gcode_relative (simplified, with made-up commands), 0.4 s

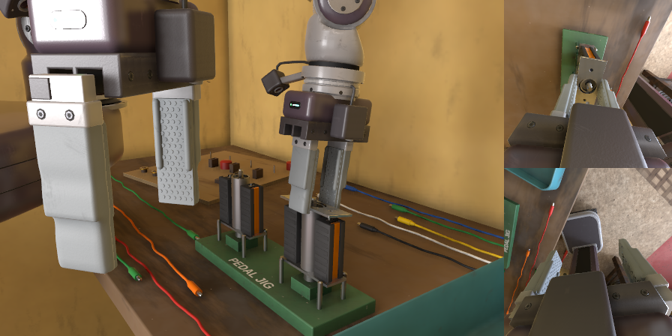R 331 -113 211, 0 0 -100, 0 -100 0, 94. L 398 158 134, -9 -12 -99, -64 -75 15, 35. Base. Camera 470 -338 304, -28 93 -25, 96 29 -1

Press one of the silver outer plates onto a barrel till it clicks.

T2 G91 G1 X-1.6 Y-1.4 Z-0.8 A1.2 B-1.3 C0.0 S0.1
